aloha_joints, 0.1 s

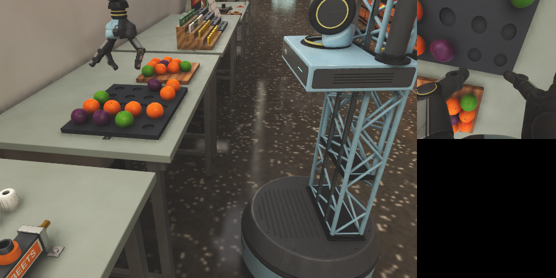R joints 16 44 1 88 3 49 -16, 785 -182 938, 0 5 -100, 100 -1 0, 66, tips 0 -46 176, 30 124 157, 0 44 178, -30 124 157. Torso joints 519. Camera 448 1068 1318, 1 -86 -51, -100 0 -2
[0.280, 0.768, 0.021, 1.528, 0.047, 0.860, -0.283, 0.44, 0.000, -0.046, 0.176, 0.030, 0.124, 0.157, 0.000, 0.044, 0.178, -0.030, 0.124, 0.157, 0.519]

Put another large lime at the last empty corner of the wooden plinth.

[0.189, 0.784, 0.020, 1.494, 0.030, 0.863, -0.216, 0.44, 0.000, -0.046, 0.176, 0.030, 0.124, 0.157, 0.000, 0.044, 0.178, -0.030, 0.124, 0.157, 0.519]
